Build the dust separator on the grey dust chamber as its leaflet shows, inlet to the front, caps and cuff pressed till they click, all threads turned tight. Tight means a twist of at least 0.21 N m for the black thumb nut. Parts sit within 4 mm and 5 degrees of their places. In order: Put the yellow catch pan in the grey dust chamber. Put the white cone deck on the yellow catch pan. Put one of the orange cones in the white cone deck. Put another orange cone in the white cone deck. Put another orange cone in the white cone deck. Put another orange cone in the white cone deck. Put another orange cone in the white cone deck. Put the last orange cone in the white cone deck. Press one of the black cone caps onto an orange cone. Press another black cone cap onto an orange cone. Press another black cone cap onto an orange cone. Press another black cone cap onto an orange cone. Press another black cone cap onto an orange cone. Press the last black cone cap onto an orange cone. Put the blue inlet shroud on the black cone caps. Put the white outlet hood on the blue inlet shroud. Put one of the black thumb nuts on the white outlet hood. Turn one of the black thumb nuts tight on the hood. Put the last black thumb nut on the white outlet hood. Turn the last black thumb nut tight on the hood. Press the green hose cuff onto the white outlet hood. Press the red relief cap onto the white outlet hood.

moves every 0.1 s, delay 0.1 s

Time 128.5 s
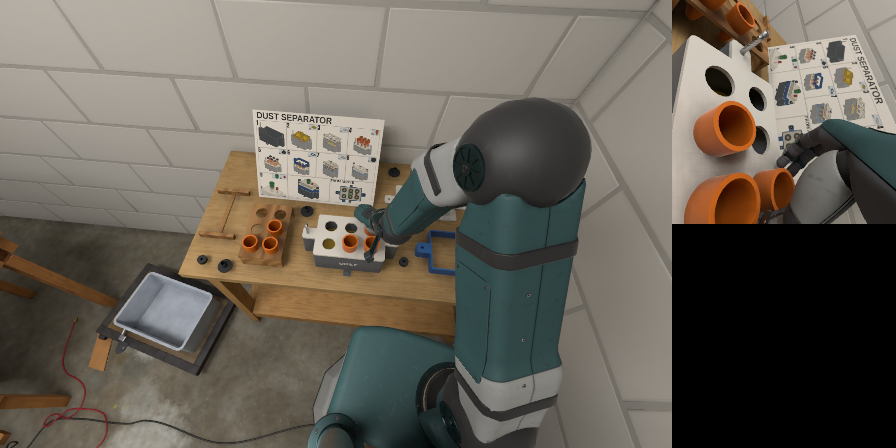C558 R525681360527594520440500580053t515513625i521581626m504581626e539548296 E521558

Rt500501500
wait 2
R500490500t500493500i500507500m500507500
R498480500500499500500
R486473498500496500500
R472473496499494500500
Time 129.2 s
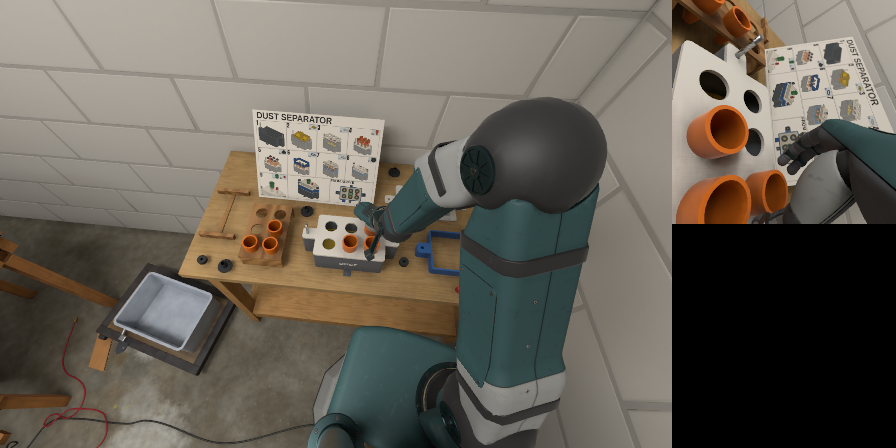C558 R525677360527594521439500580062t515508625i521586626m504585626e540546293 E521558

R459479496498494503500
R451486495496496505500
R447492495495497506500
R446495495494498506500
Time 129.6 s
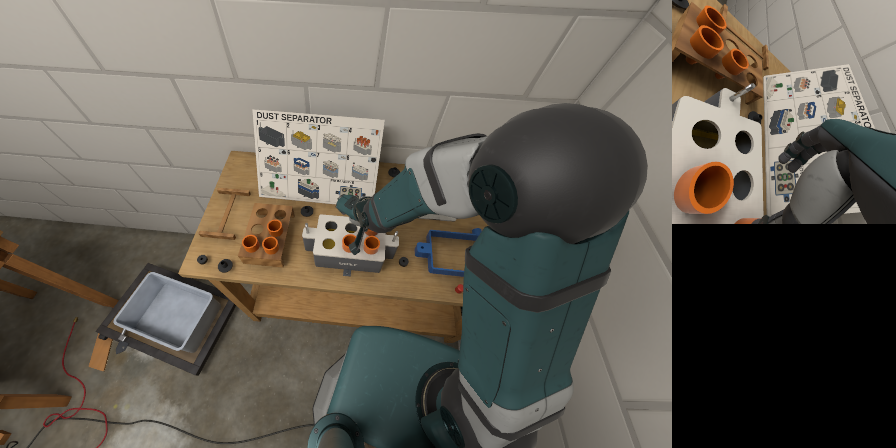C558 R510668358522596520434500575066t515506625i521588626m504587626e536542285 E521558

R445498494495498506500
R444500494495497505500
R444501493496497505500
R443501493496497505500
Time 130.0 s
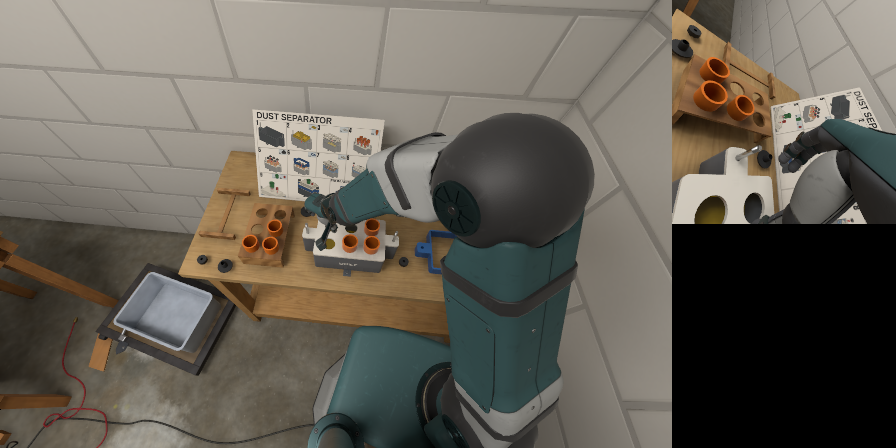C558 R488667356514598513431500572066t515506625i521588626m504587626e529544285 E521558

R444502493496498505500
R444503493496498505500
R445505494495500505500
R445506494495501505500
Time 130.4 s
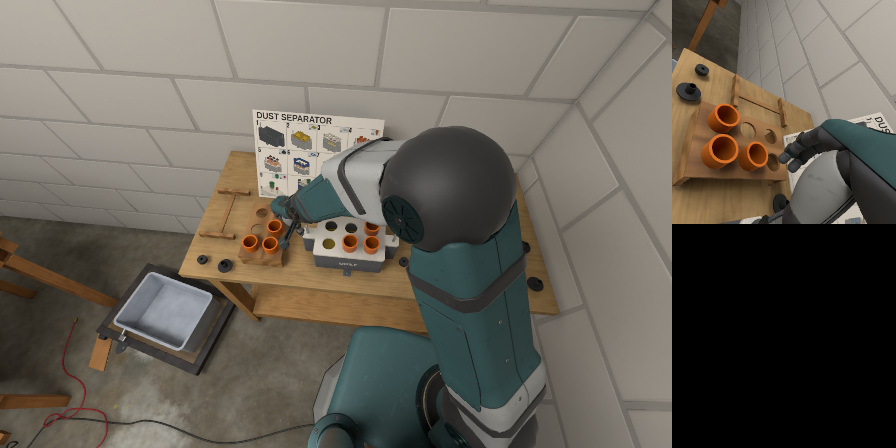C558 R465668354508599507428500570066t515506625i521588626m504587626e519548287 E521558

R446509494496501505500
R449513493497500505500
R457520494498498503500
R468524495499497501500
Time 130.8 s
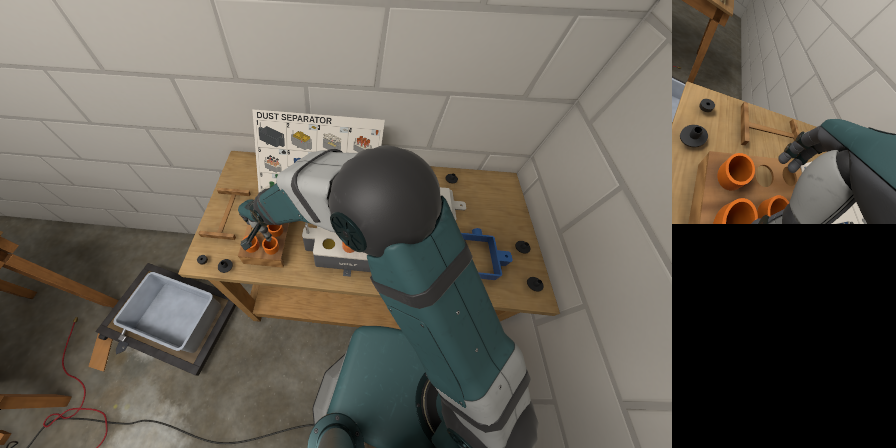C558 R443672352501600501429500570066t515506625i521588626m504587626e509556290 E521558

R482524497
R494519499501499501500
R500511499
hold
